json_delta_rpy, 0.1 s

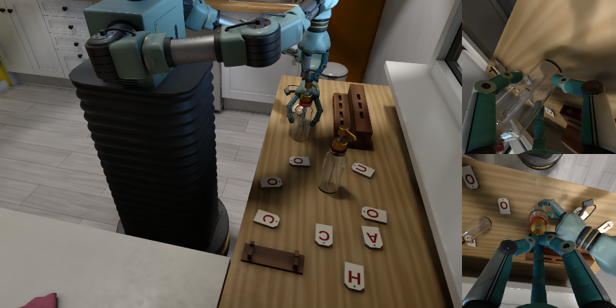R 530 92 241, 1 0 -100, 33 95 1, 0, tips 0 -7 147, 5 3 147, -6 3 147. L 531 107 57, -4 -69 -72, 3 72 -69, 59, tips 0 32 145, 34 -19 146, -36 -20 146. Base. Camera 513 -875 701, -19 74 -64, 97 24 0

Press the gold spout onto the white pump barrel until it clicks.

{"right": {"position": {"x": -0.4, "y": 0.2, "z": -2.3}, "grip": 0.33, "thumb": {"thumb_x": 0.0, "thumb_y": 6.5, "thumb_z": -9.2}, "index": {"index_x": -6.5, "index_y": -4.1, "index_z": -14.1}, "middle": {"middle_x": 7.3, "middle_y": -4.2, "middle_z": -14.2}}, "left": {"grip": 0.30}}
